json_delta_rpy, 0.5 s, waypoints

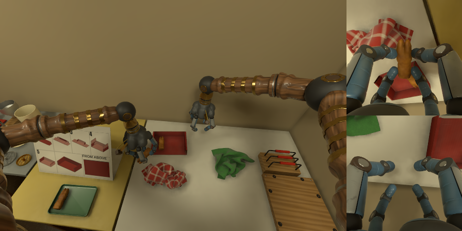R 751 -106 137, 0 0 -100, 65 76 0, 63, tips 0 -41 179, 41 0 179, 0 42 179, -40 0 178. L 542 187 124, -10 -17 -98, -29 95 -14, 45, tips 0 33 178, 32 -1 178, 1 -32 178, -32 2 178. Base. Camera 119 8 863, 69 5 -72, 8 -100 0

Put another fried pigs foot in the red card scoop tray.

{"right": {"position": {"x": 0.1, "y": -0.6, "z": -0.2}, "rotation": {"roll": 0.1, "pitch": 0.0, "yaw": 0.0}, "thumb": {"thumb_x": 0.0, "thumb_y": 0.4, "thumb_z": 0.1}, "index": {"index_x": -0.4, "index_y": 0.4, "index_z": 0.0}, "middle": {"middle_x": 0.1, "middle_y": -0.4, "middle_z": -0.1}, "ring": {"ring_x": -0.1, "ring_y": -0.1, "ring_z": 0.0}}, "left": {"position": {"x": 127.3, "y": -135.4, "z": -41.6}, "rotation": {"roll": -0.5, "pitch": -0.1, "yaw": 27.8}, "grip": 0.15, "thumb": {"thumb_x": 0.0, "thumb_y": -7.4, "thumb_z": -3.2}, "index": {"index_x": -11.0, "index_y": 7.8, "index_z": -5.0}, "middle": {"middle_x": -6.9, "middle_y": 8.2, "middle_z": -3.8}, "ring": {"ring_x": 11.0, "ring_y": -5.8, "ring_z": -4.3}}, "base": {"forward": -0.1, "left": 0.1, "turn_left": 0.0}}
